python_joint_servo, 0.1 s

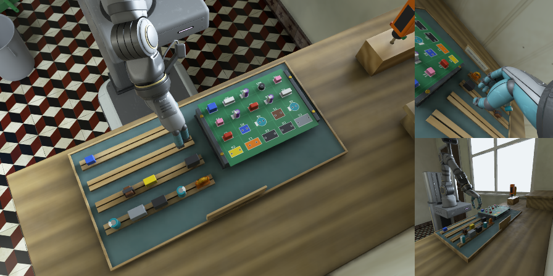R joints -10 6 -21 122 31 18 -37, 486 -46 113, 0 0 -100, 100 1 0, 22, tips 12 22 104, 19 56 105, 5 57 105. Torso joints 538. Base. Camera 778 -122 796, -34 17 -92, 44 90 1
arm.servo_j([-0.166, 0.110, -0.366, 2.134, 0.538, 0.310, -0.654])
arm.gripper.move(0.022)
arm.move_thumb(0.012, 0.022, 0.104)
arm.move_index(0.019, 0.056, 0.105)
arm.move_middle(0.005, 0.057, 0.105)
torso.move(0.538)
base.move(0.000, 0.000, 0.000)

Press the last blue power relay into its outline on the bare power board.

arm.servo_j([0.025, 0.105, -0.378, 2.132, 0.754, 0.407, -1.021])
arm.move_index(0.019, 0.057, 0.105)
